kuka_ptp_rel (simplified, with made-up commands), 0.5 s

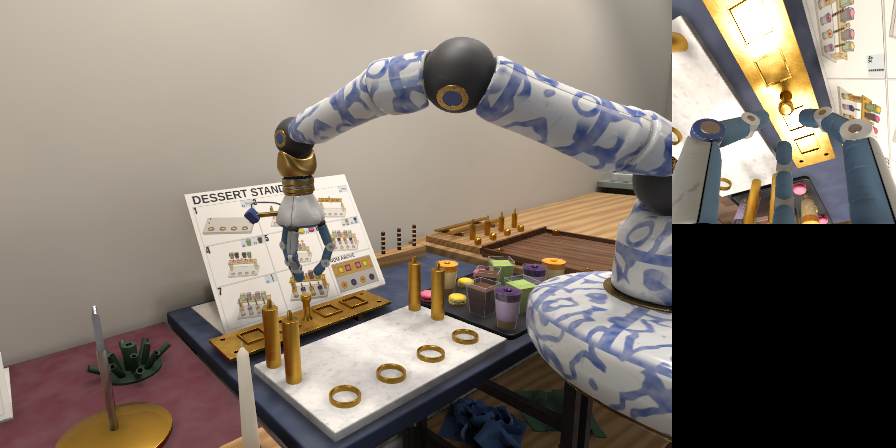R joints -56 60 -50 67 44 72 62, 559 304 123, -1 0 -100, 59 -81 0, 36, tips 0 -26 147, 23 13 147, -22 13 147. Torso joints 524. Base. Camera -152 753 399, 78 -58 -22, -61 -79 -4

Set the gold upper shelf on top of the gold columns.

PTP_REL {A1 0.63, A2 1.26, A3 1.01, A4 0.22, A5 0.51, A6 -1.64, A7 -0.62}
GRIP(36.0)
